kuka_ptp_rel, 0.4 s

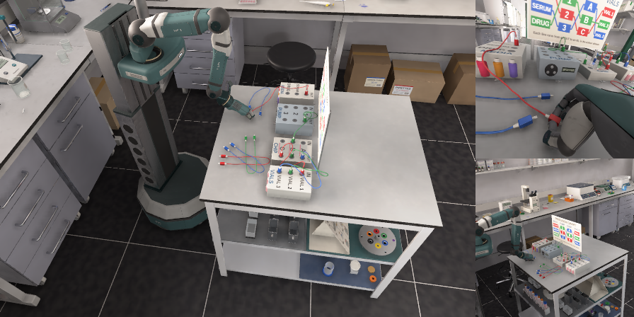R joints -16 72 122 -61 44, 476 154 -3, 15 48 -87, 95 -31 0, 4, tips 17 32 106, 18 57 108, 7 44 73. Torso joints 822. Base. Camera 1009 -1028 1173, -30 58 -76, 91 41 -5

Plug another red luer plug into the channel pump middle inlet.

GRIP(0.6)
SET_thumb({thumb_x -0.2, thumb_y 1.8, thumb_z -0.4})
SET_index({index_x 0.0, index_y -1.4, index_z -0.4})
SET_middle({middle_x 0.0, middle_y 0.1, middle_z -1.2})
